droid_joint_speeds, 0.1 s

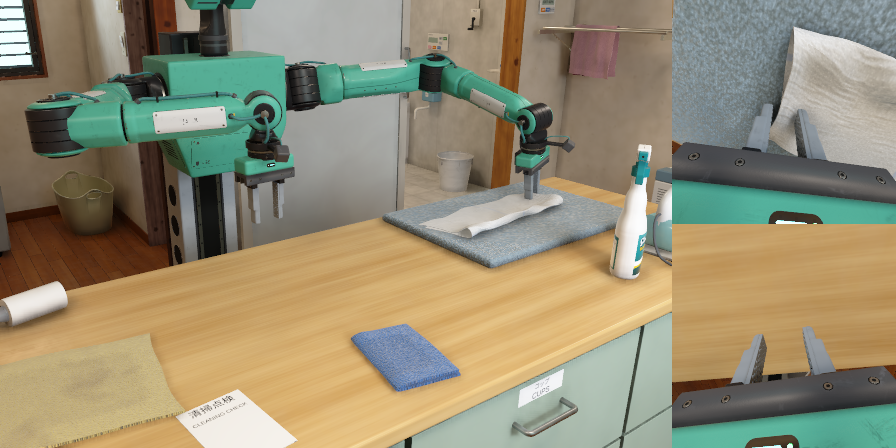R joints 93 35 -88 104 93 -93 64, 567 -127 135, 1 0 -100, 8 -100 0, 42. L joints 106 71 -121 73 -89 79 -163, 571 679 43, -4 15 -99, 27 -95 -15, 26. Torso joints 595. Camera 1638 -672 543, -78 52 -34, 56 83 0

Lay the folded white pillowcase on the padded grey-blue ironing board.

[0.00, 0.00, 0.00, 0.00, 0.00, 0.00, 0.00, 0.62, -0.07, -0.04, 0.04, -0.36, 0.10, 0.04, 0.00, 0.73, 0.000]
